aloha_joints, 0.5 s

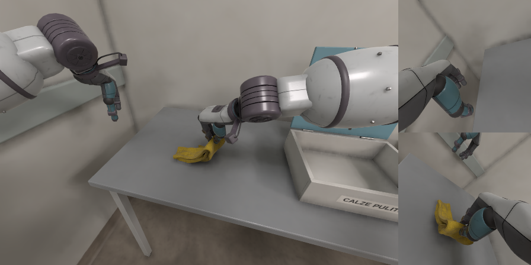R joints -29 123 64 130 52 -52 48, 697 -143 914, 29 -13 -95, 78 60 16, 0, tips 21 44 154, 30 64 155, 5 63 154. L joints 128 48 -77 106 60 -89 65, 814 195 994, 1 1 -100, -98 -18 -1, 60, tips 21 -17 154, 30 -98 155, 6 -98 154. Torso joints 282. Base. Head -10 35. Camera 264 -16 1249, 81 -14 -57, -18 -98 0
[2.227, 0.835, -1.336, 1.855, 1.054, -1.559, 1.143, 0.51, 0.021, -0.017, 0.154, 0.030, -0.098, 0.155, 0.006, -0.098, 0.154, -0.506, 2.149, 1.125, 2.267, 0.902, -0.905, 0.843, 0.00, 0.021, 0.044, 0.154, 0.030, 0.064, 0.155, 0.005, 0.063, 0.154, 0.282, 0.000, 0.000, 0.000, -0.177, 0.609]

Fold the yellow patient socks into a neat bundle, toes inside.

[2.228, 0.835, -1.336, 1.854, 1.054, -1.560, 1.143, 0.51, 0.021, -0.018, 0.154, 0.030, -0.098, 0.155, 0.006, -0.099, 0.154, -0.627, 1.930, 1.090, 2.389, 0.628, -0.801, 1.015, 0.00, 0.026, 0.083, 0.136, 0.028, 0.037, 0.142, 0.007, 0.053, 0.148, 0.282, 0.000, 0.000, 0.000, -0.178, 0.609]
